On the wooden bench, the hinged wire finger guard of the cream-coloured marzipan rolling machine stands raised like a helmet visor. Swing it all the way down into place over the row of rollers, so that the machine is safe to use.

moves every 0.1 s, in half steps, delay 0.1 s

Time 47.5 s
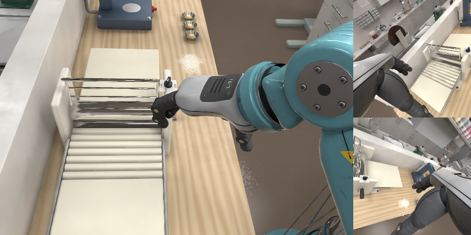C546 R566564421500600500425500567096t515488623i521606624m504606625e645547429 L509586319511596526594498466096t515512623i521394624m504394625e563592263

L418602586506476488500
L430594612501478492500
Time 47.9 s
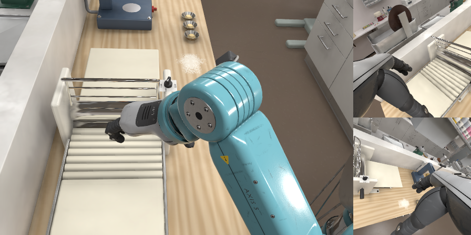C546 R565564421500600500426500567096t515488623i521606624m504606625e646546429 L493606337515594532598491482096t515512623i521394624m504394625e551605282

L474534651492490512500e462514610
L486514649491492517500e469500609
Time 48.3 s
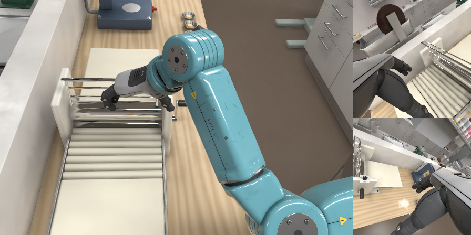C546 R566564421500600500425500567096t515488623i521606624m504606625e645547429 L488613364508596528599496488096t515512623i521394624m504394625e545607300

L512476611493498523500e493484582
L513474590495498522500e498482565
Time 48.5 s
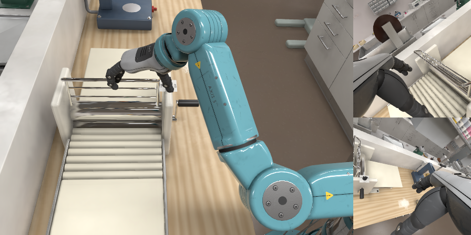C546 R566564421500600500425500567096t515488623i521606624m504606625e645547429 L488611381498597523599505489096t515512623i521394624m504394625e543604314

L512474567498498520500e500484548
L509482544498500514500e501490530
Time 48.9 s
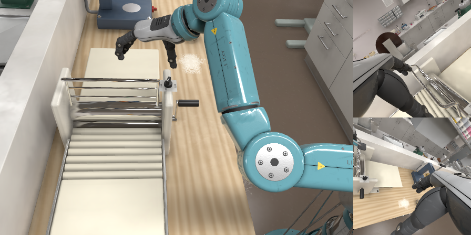C546 R566564421500600500426500567096t515488623i521606624m504606625e645547429 L490606393486597521598516489096t515512623i521394624m504394625e543602322

hold
L500500500
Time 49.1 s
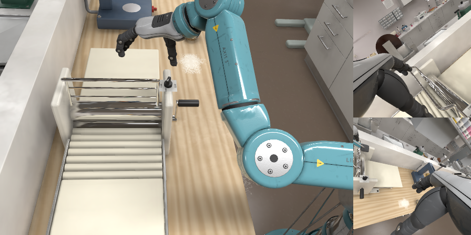C546 R566564421500600500426500567096t515488623i521606624m504606625e645547429 L490606393486597521598516489096t515512623i521394624m504394625e543602322

hold
hold
L495508509501498502500
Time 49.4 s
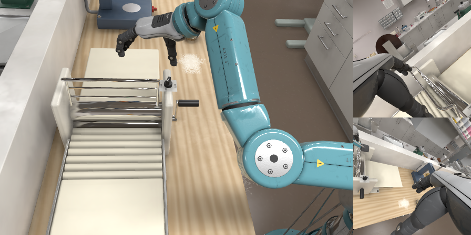C546 R566564421500600500425500567096t515488623i521606624m504606625e645547429 L490606394486597521598516489096t515512623i521394624m504394625e543602322

L486518521503494500500
L471538541504490502500
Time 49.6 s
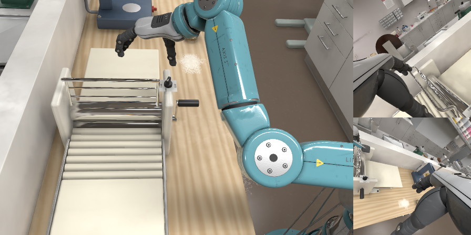C546 R566563421500600500425500567096t515488623i521606624m504606625e645547429 L489608395486597522598517491096t515512623i521394624m504394625e544602324

L459556558507486502500
L454570567507484502500
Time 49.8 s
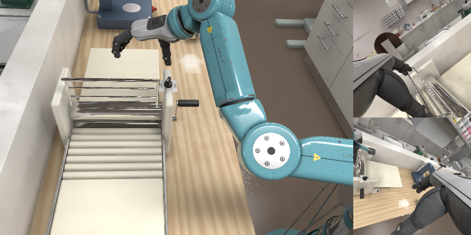C546 R566564421500600500425500567096t515488623i521606624m504606625e645547429 L485613401484596523598517496096t515512623i521394624m504394625e545604329

L454578567507482502500
L458582559507484502500
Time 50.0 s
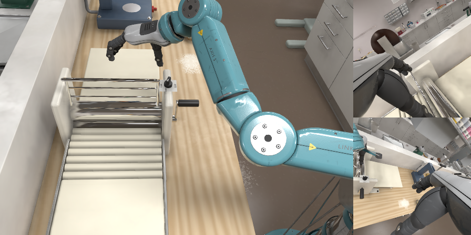C546 R566564421500600500425500567096t515488623i521606624m504606625e645547429 L480621408482596524598517503096t515512623i521394624m504394625e547605337

L463582547508486504500
L471574525505488503500
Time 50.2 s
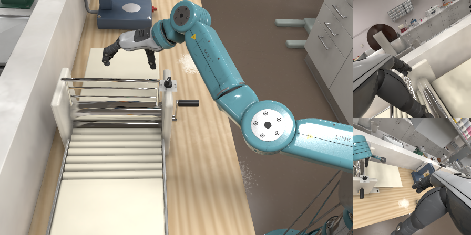C546 R566564421500600500426500567096t515488623i521606624m504606625e645547429 L476629414481595525598518508096t515512623i521394624m504394625e550606344

L481564505505490503500
L489540480512492503500
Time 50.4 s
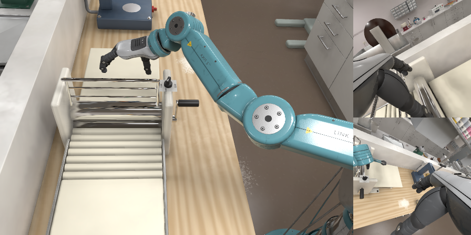C546 R566564421500600500426500567096t515488623i521606624m504606625e645547429 L474636415479594526598518512096t515512623i521394624m504394625e551608346

L497516461522494503500e480538429
L500502452532494502500
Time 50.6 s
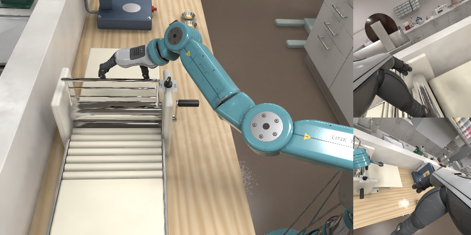C546 R566564421500600500426500567096t515488623i521606624m504606625e645547429 L473638411477592533597518516096t515512623i521394624m504394625e549612340

L501500450537494501500
L503504452538492500500
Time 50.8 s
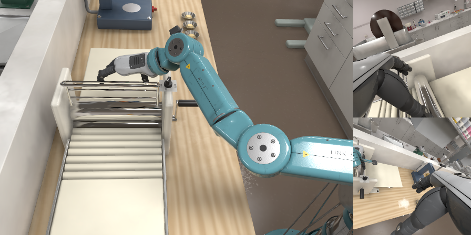C546 R566564421500600500425500567096t515488623i521606624m504606625e646547429 L473638407476587544596517520096t515512623i521394624m505394625e548617330

L503508452538492500500
L502514455538494500500
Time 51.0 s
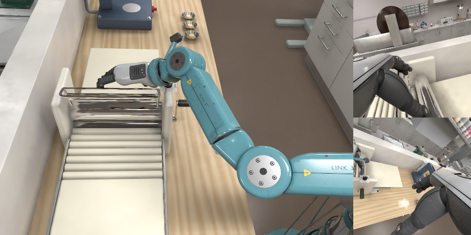C546 R566564421500600500425500567096t515488623i521606624m504606625e645547429 L474638404474582552596515524096t515512623i521394624m505393625e547619326

L502518455540494499500m498500500
L500522459540494499500
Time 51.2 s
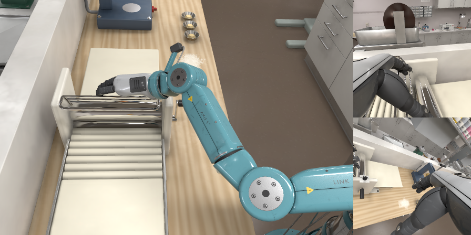C546 R566564421500600500425500567096t515488623i521606624m504606625e645547429 L474639398473571565595510529096t515512623i521394624m505393625e549625314

L501526463540494499500
L501530466540494499500
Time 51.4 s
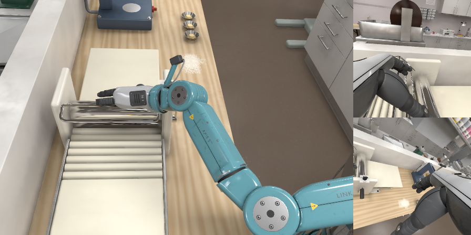C546 R566564421500600500425500567096t515488623i521606624m504606625e645547429 L474642395472561574595506532096t515512623i521394624m504393625e551629308

L502534470540494499500
L501536476540494499500
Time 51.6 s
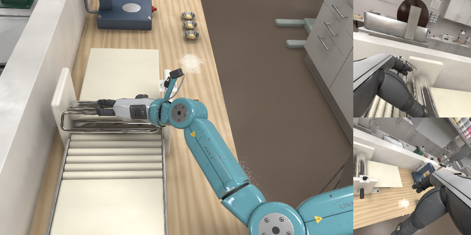C546 R566564421500600500425500567096t515488623i521606624m504606625e645547429 L474644392471553579594502533096t515512623i521394624m504393625e553631305

L499538480539494497500
L499538486537496499500m500501500
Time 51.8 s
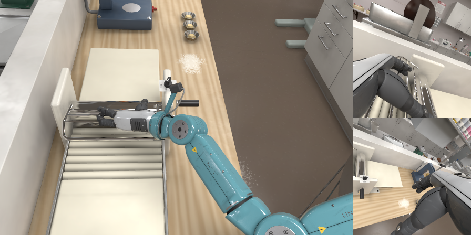C546 R566564421500600500425500567096t515488623i521606624m504606625e645547429 L474648390469538587593495535096t515512623i521394624m504393625e558638301

L500536490534496498500
L499532493529496498500
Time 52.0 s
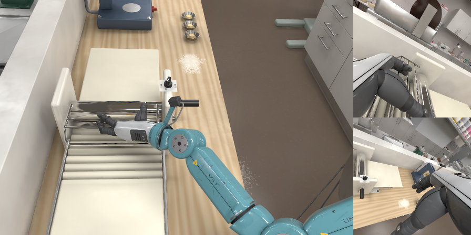C546 R566564421500600500425500567096t515488623i521606624m504606625e645547429 L474650389469530590593491535096t515512623i521394624m504394625e559640301

L499524496522496498500
L500516497514498499500
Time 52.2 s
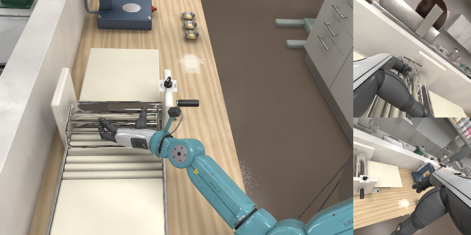C546 R566564421500600500425500567096t515488623i521606624m504606625e645547429 L474653388467520592593487535096t515512623i521394624m505395625e564646303

L502514499509498498500m499499500
hold
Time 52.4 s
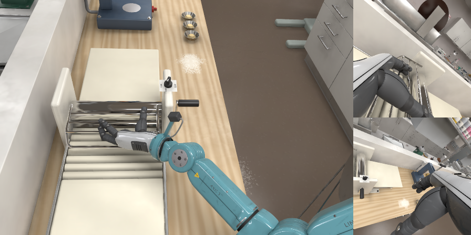C546 R566563421500600500425500567096t515488623i521606624m504606625e645547429 L474653388467516593593486535096t515512623i521394624m507394625e565647303

L498512501503500498500m497499500
L498510501
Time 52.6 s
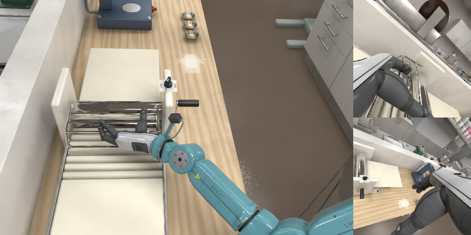C546 R566563421500600500425500567096t515488623i521606624m504606625e645547429 L474654388467515593593486535096t515512623i521394624m507394625e566648304

Lm496499500
Lm495499500
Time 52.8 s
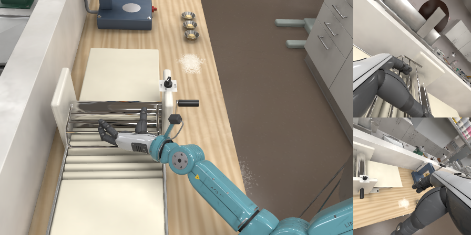C546 R566563421500600500425500567096t515488623i521606624m504606625e645547429 L474654388467515593593486535096t515512623i521394624m507394625e566648304

L500502500496500495500e490488490
L499488496489500496500m494499500e481476479
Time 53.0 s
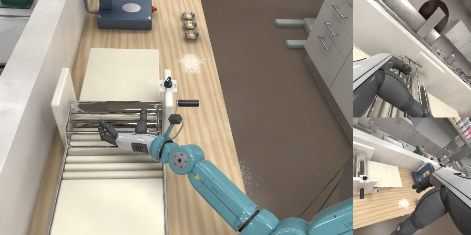C546 R566563421500600500425500567096t515488623i521606624m504606625e645547429 L474654388467515593593486535096t515512623i521394624m507394625e566648304

L503468485488500497500m494499500e478468466
L512444470m495499500
